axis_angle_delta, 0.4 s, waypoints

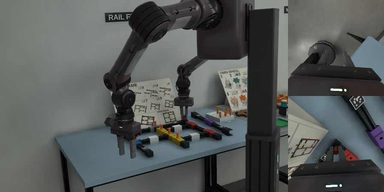R 412 -428 52, 0 0 -100, -99 -17 0, 15. L 300 394 152, 0 0 -100, 98 -17 0, 44. Base. Camera -315 1323 602, 48 -85 -21, -87 -48 -6

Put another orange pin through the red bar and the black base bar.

right position: 0.0 0.0 -0.6; rotation: -0.71 -0.64 -0.29 0.1; gripper: 2.5
left position: 0.0 0.0 0.0
base: 0.0 0.0 0.0
